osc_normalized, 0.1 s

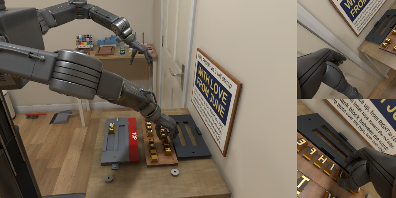R 596 -131 48, 0 0 -100, 100 -2 0, 28, tips 12 19 104, 20 59 105, 6 59 105, -9 34 55, -18 33 50. L 529 264 213, 0 0 -100, -97 26 0, 81, tips 13 10 103, 18 -89 104, 3 -90 105, -11 -90 102, -24 -88 86. Base. Camera 462 -766 555, 9 88 -47, 99 -11 0

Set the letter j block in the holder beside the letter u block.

[-0.004, 0.001, -0.013, 0.000, 0.000, 0.000, 0.50, 0.001, 0.007, 0.000, 0.000, -0.015, 0.000, 0.000, -0.015, 0.000, 0.000, 0.000, 0.000, 0.000, 0.000, 0.000, 0.000, 0.000, 0.000, 0.000, 0.000, 0.000, -1.00, 0.000, 0.000, 0.000, 0.000, 0.000, 0.000, 0.000, 0.000, 0.000, 0.000, 0.000, 0.000, 0.000, 0.000, 0.000, 0.000, 0.000, 0.000]
